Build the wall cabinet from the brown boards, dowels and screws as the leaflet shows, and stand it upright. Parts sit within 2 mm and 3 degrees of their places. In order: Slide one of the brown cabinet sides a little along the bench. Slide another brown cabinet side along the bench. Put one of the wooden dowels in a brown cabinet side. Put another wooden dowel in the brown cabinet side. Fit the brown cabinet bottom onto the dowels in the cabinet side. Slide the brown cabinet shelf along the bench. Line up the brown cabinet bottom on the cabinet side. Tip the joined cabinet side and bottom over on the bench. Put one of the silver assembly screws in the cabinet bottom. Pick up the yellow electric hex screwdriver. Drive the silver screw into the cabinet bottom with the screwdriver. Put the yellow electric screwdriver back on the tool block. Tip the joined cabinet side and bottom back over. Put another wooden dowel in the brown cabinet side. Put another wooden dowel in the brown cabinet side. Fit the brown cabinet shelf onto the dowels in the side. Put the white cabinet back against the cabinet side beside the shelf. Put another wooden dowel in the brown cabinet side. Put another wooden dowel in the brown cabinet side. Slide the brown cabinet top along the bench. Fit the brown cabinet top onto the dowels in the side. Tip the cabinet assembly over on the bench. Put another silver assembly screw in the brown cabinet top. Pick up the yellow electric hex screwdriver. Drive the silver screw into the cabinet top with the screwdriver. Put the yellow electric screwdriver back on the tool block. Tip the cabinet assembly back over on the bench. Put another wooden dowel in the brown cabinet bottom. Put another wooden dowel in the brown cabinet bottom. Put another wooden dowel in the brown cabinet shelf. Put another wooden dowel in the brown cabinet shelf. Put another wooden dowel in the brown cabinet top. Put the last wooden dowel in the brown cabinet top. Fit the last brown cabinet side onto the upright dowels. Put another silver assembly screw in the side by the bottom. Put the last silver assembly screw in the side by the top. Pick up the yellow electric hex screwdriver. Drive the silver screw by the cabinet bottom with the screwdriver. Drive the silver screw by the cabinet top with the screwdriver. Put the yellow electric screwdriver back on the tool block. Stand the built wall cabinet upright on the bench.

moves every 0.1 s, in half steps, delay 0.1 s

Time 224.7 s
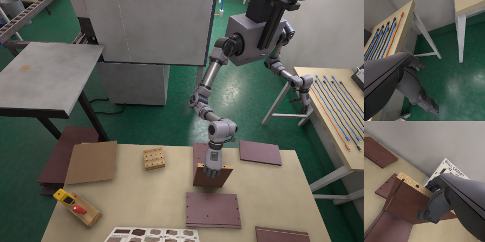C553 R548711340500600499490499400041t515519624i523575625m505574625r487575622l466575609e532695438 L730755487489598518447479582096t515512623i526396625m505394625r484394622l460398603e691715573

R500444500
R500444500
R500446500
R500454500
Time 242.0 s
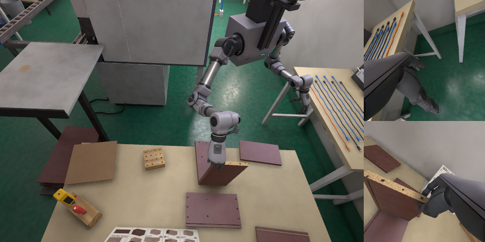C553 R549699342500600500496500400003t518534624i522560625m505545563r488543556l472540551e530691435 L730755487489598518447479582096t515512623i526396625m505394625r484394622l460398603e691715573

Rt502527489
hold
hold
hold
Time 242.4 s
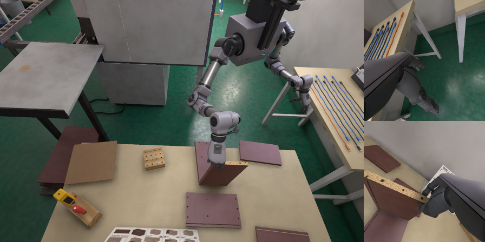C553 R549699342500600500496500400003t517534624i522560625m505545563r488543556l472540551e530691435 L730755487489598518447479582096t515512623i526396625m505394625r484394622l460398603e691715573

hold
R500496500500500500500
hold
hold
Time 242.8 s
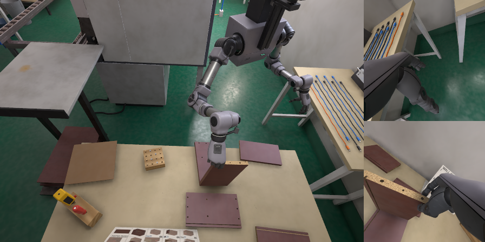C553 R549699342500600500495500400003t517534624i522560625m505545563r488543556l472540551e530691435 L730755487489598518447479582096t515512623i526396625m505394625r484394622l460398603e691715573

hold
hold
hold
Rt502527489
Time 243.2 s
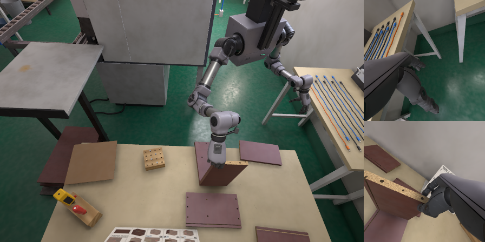C553 R549699342500600500495500400003t517534624i522560625m505545563r488543556l472540551e530691435 L730755487489598518447479582096t515512623i526396625m505394625r484394622l460398603e691715573

hold
hold
hold
hold
hold
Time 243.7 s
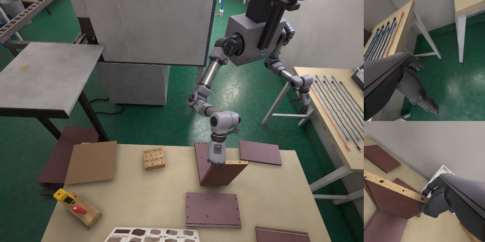C553 R549699342500600500495500400003t516534624i522560625m505545563r488543556l472540551e530691435 L730755487489598518447479582096t515512623i526396625m505394625r484394622l460398603e691715573

hold
hold
hold
R501494498499500504500
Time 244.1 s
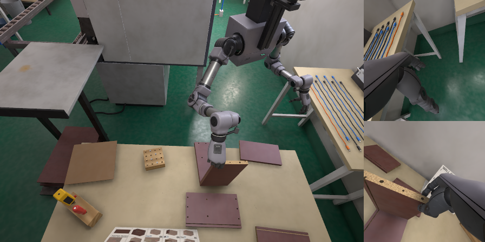C553 R549699342500600500495500400003t516534624i522560625m505545563r488543556l472540551e530691435 L730755487489598518447479582096t515512623i526396625m505394625r484394622l460398603e691715573

R501490496501500508500
R504488493500500513500
R503486490497498519500
R505486488498498522500
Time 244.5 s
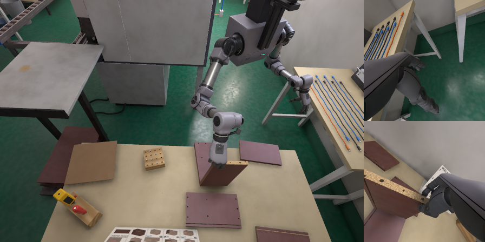C553 R550698341491600500495499400003t516534625i522560625m505545563r488543556l472540551e537693433 L730755488489598518447479582096t515512623i526396625m505394625r484394622l460398603e691715573

R503488487499500523500t502527488
R502492488499500520500
R502492491498500514500
hold
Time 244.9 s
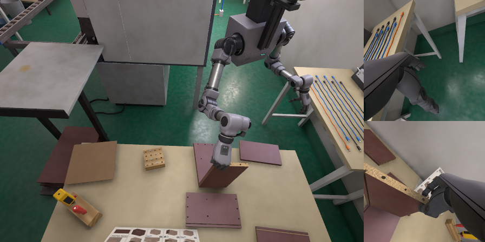C553 R550698339477597499495498400003t515534624i522560625m505545563r488543556l472540551e546695430 L730755488489598518447479582096t515512623i526396625m505394625r484394622l460398603e691715573

R501492496500500503500
hold
R500494497
hold
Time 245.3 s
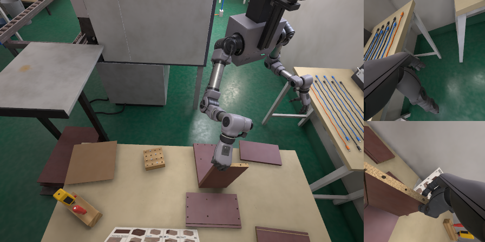C553 R550697339476597499495498400003t514534624i522560625m505545563r488543556l472540551e547695430 L730755487489598518447479582096t515512623i526396625m505394625r484394622l460398603e691715573

hold
hold
hold
R500494500500498500500
hold
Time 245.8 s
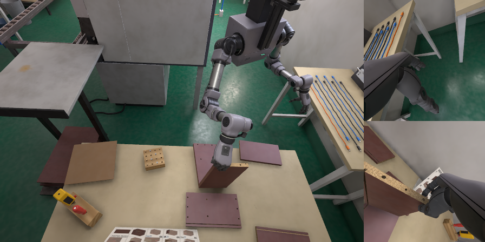C553 R550697339476597499495498400003t514534624i522560625m505545563r488543556l472540551e547695430 L730755487489598518447479582096t515512623i526396625m505394625r484394622l460398603e691715573

hold
hold
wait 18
R500498497
R500502497
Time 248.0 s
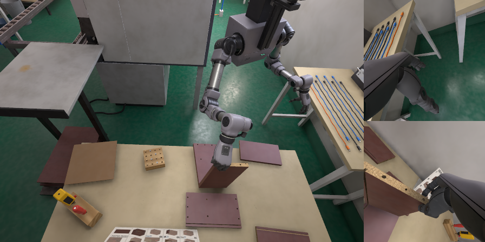C553 R550698339476597499496498400003t514534624i522560625m505545563r488543556l472540551e547695430 L730755487489598518447479582096t515512623i526396625m505394625r484394622l460398603e691715573

R500504500
R500506500
R500506500
R500504500t505526489
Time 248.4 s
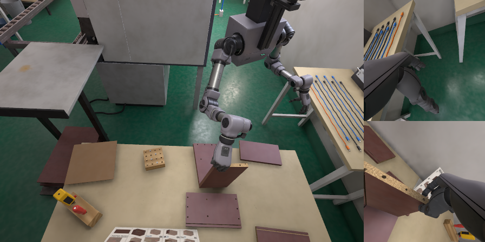C553 R550699339476597499496498400003t514534624i522560625m505545563r488543556l472540551e547696431 L730755487489598518447479582096t515512623i526396625m505394625r484394622l460398603e691715573

R500502500
R500502500
hold
hold
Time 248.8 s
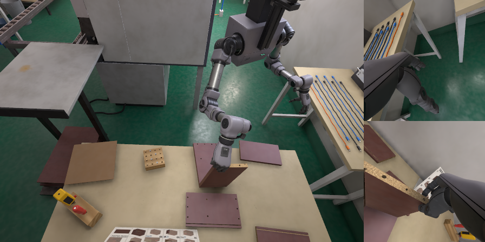C553 R550700339476597499496498400003t514534624i522560625m505545563r488543556l472540551e546696431 L730755487489598518447479582096t515512623i526396625m505394625r484394622l460398603e691715573

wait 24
R494498500
R484500500500502500500
R474502499
R469502500499504502500
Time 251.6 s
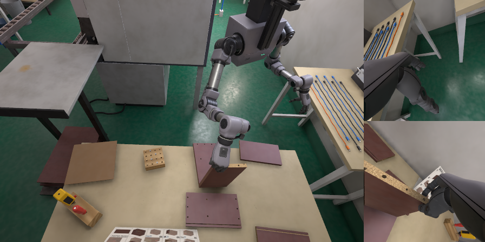C553 R547701339477597499495498400003t514534624i522560625m505545563r488543556l472540551e544695432 L730755487489598518447479582096t515512623i526396625m505394625r484394622l460398603e691715573

R463502500499504502500
R463504500500504500500
R462506499500504500500
R464506499499504502500
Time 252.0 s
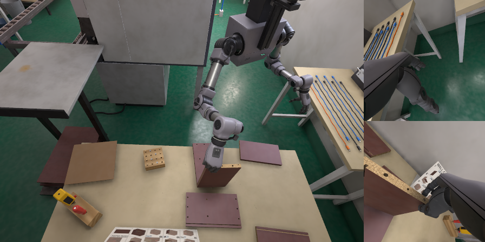C553 R539703339476597500491498400003t514534624i522560625m505545563r488543556l472540551e537694434 L730755487489598518447479582096t515512623i526396625m505394625r484394622l460398603e691715573

R472506500499504502500
R477502499
R487500497500502500500
R494502498t504520493i498479491
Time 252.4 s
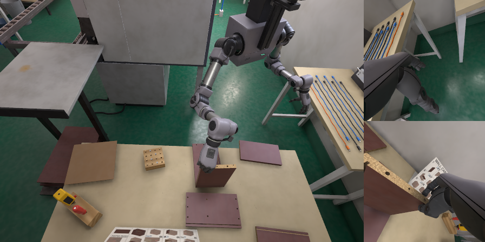C553 R535705339476597500489497401003t514534624i522560625m505545563r488543556l472540551e533693435 L730755487489598518447479582096t515512623i526396625m505394625r484394622l460398603e691715573

Rt501507498i499493497
Rt500500499i500501500
Rt500500499
Ri500501500
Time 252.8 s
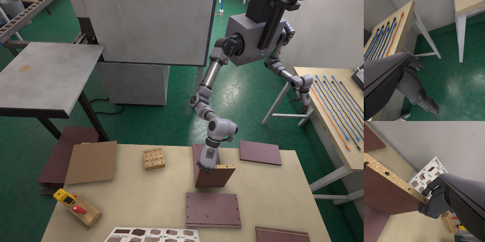C553 R534705339476597500489497401006t514531624i522562625m505545563r488543556l472540551e533693435 L730755487489598518447479582096t515512623i526396625m505394625r484394622l460398603e691715573

Rt501500500i500501500
Rt500498500i500503500
Rt500492500i500507500m500499503r500499503l500499502
Rt500488500i501510500m500499507r500498506l501498505
Rt501492500i501507500m500498507r500498506l501498506
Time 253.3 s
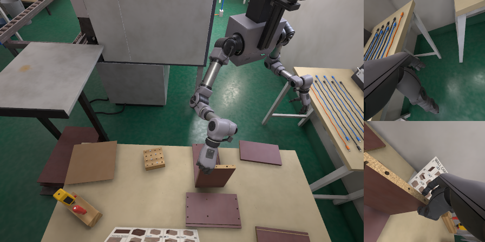C553 R534705339476597500489498401017t514524624i522569625m505543566r488541559l472539553e533693435 L730755487489598518447479582096t515512623i526396625m505394625r484394622l460398603e691715573

Ri500503500m500500506r500499506l500499505
Rm500501504l500499503
Rm500501503r500500503l500499502
Rt500501500m500500502
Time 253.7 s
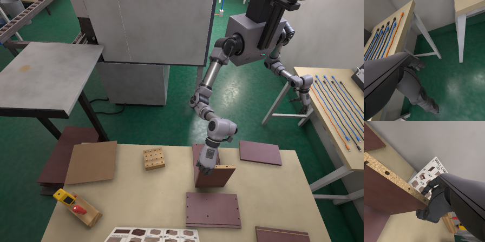C553 R534705339476597500489498401022t515521624i523572625m505544573r489540565l473537559e533693435 L730755487489598518447479582096t515512623i526396625m505394625r484394622l460398603e691715573

Rl500500501
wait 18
R500476500
R499452502
R498440499
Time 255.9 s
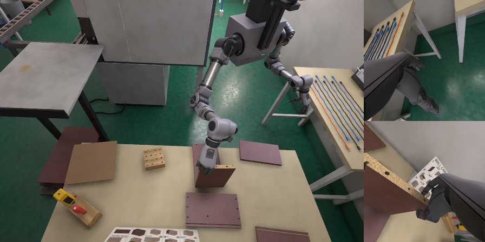C553 R534702339476597500489498401021t515522624i523572625m505543574r489540566l473537559e533692434 L730755487489598518447479582096t515512623i526396625m505394625r484394622l460398603e691715573

R500446500
R500466500
R500488500
hold
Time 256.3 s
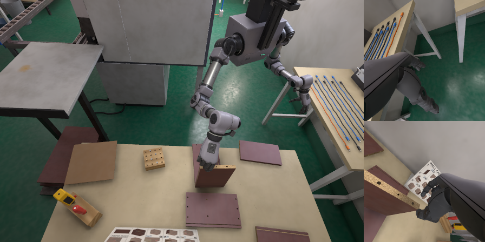C553 R534692339476597500489497401021t515522624i523572625m505543574r489540566l473537559e533689431 L730755487489598518447479582096t515512623i526396625m505394625r484394622l460398603e691715573

hold
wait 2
Rt500495501i501507502m500500507r500499502
Rt499484502i502518502m500507526r500499519l501498508
Rt500473500i502526500m500532545r500516544l500504532
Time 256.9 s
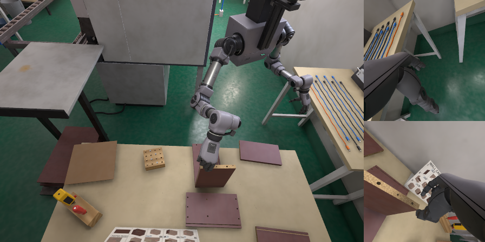C553 R534692339476597500489498401031t515515625i523580627m505543585r489538572l473537562e533689431 L730755487489598518447479582096t515512623i526396625m505394625r484394622l460398603e691715573

Rt500473498i502524498m500556541r497548551l494532547
Rt500482497i502516497m500550522r495560533l487564532
Ri501507498m500532504r496546511
Rm500513499r498523499l494527497
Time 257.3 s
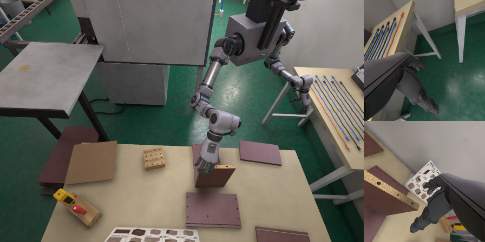C553 R534692339476597500489498401096t515489623i526605624m505601626r485596623l463592607e533689431 L730755487489598518447479582096t515512623i526396625m505394625r484394622l460398603e691715573

Rr499510498l498508497
Rm500502500l499505498
Rt500506501i499495501m500498500r500499500l500501500
R497506500499500492500t500510501i499492501m500494500r501494500l501497502
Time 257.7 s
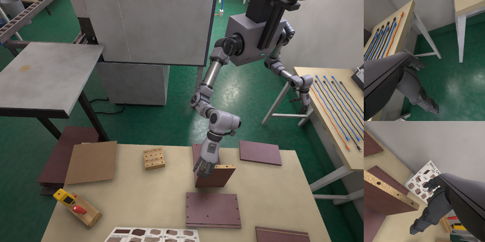C553 R534692339476597500489498401096t515490623i526604625m505606625r484605621l461600604e533689431 L730755487489598518447479582096t515512623i526396625m505394625r484394622l460398603e691715573

R493510499500498482500t500512501i499490501m500491500r501491500l501494503
R487514500501498474500t500511500i499490500m500490500r501490500l502492503
R487518500499496470500t500511500i499490500m500489500r501490500l502492503
R487520500499496467500t500511500i499490500m500489500r501490500l502492502
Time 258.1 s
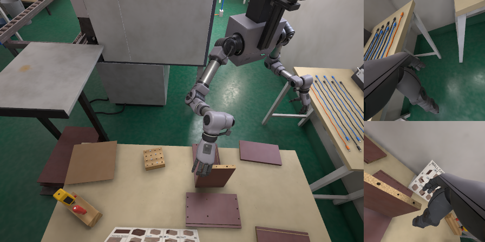C553 R533696339493600500490499400072t515505624i524590625m505593625r485593622l463591608e522685435 L730755487489598518447479582096t515512623i526396625m505394625r484394622l460398603e691715573

R486520501498496465500t500511500i499490500m500489500r501490500l502491501
R484522500500496463500t500507500i499489500m500489500r501489500l502490500
R486522501500498466500t500504500i500495500m500489500r501489500l501496500
R487522500500498466500t500503500i500495500m500495500r500495500l501496500
